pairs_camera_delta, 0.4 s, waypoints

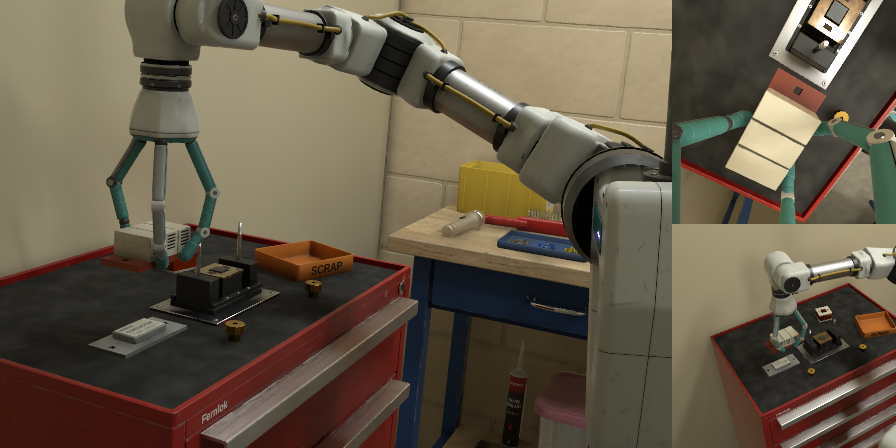R -215 38 1043, -7 97 23, 90 16 -40, 55, tips 0 -45 199, 21 18 198, -22 18 198. Base. Camera 392, 7 -97 -22

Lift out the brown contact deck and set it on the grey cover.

position x=-15 y=+72 z=-5 rotation rx=-0.2 ry=-0.1 rz=+0.3 grip=-15 thumb thumb_x=+0 thumb_y=+21 thumb_z=-3 index index_x=-7 index_y=-14 index_z=-3 middle middle_x=+7 middle_y=-14 middle_z=-3 | base forward=+0 left=+0 turn_left=+0.0
